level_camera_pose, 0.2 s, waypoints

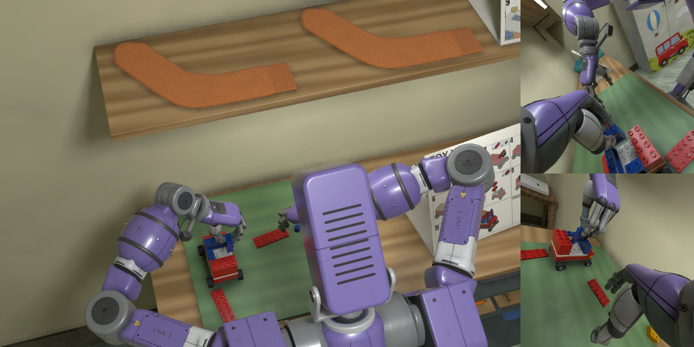R 100 1468 883, 0 100 0, -78 0 62, 75, tips 15 2 124, 24 91 125, 6 92 125, -10 40 66. L -77 1426 851, 3 100 0, -96 3 -27, 11, tips 15 -33 124, 24 -60 125, 7 -59 125, -10 -42 56. Base. Camera 2361, 0 81 59, 100 0 0
R525867471500600500422500562075t500500500i500500500m500500500r500500500 L481856463503600500404503473011t500500500i500500500m500500500r500500500 B500500500

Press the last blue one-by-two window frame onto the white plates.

Rr500500499 L481856463503600500404503473000t501487496i499506498m499507497
